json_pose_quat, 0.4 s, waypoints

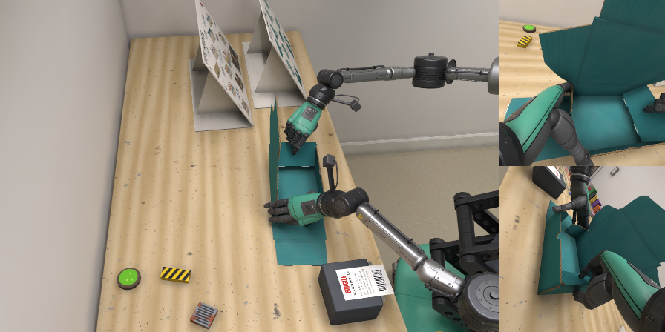R 671 -44 64, 25 11 -96, 24 96 17, 12, tips 14 26 124, 15 63 125, 7 44 66, -10 41 59, -22 41 53. L 634 133 54, 10 -71 -70, -89 -37 26, 96, tips 2 31 112, 23 -136 105, 5 -132 119, -16 -136 106, -28 -104 102. Base. Camera 608 916 1001, 14 -67 -73, -97 -23 2
{"right": {"position": [0.671, -0.044, 0.064], "rotation": [0.117, 0.130, 0.982, 0.073], "gripper": 0.012, "thumb": [0.014, 0.026, 0.124], "index": [0.015, 0.063, 0.125], "middle": [0.007, 0.044, 0.066], "ring": [-0.010, 0.041, 0.059], "little": [-0.022, 0.041, 0.053]}, "left": {"position": [0.634, 0.133, 0.054], "rotation": [0.305, 0.793, -0.468, 0.241], "gripper": 0.096, "thumb": [0.002, 0.031, 0.112], "index": [0.023, -0.136, 0.105], "middle": [0.005, -0.132, 0.119], "ring": [-0.016, -0.136, 0.106], "little": [-0.028, -0.104, 0.102]}, "base": [0.000, 0.000, 0.000]}

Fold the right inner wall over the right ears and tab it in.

{"right": {"position": [0.671, -0.050, 0.062], "rotation": [0.116, 0.110, 0.985, 0.064], "gripper": 0.000, "thumb": [0.020, 0.058, 0.111], "index": [0.021, 0.035, 0.112], "middle": [0.007, 0.044, 0.064], "ring": [-0.010, 0.042, 0.058], "little": [-0.022, 0.041, 0.052]}, "left": {"position": [0.634, 0.133, 0.042], "rotation": [0.295, 0.791, -0.476, 0.246], "thumb": [-0.014, 0.018, 0.114], "index": [0.024, -0.134, 0.108], "middle": [0.004, -0.119, 0.125], "ring": [-0.016, -0.135, 0.107]}, "base": [0.000, 0.000, -0.001]}
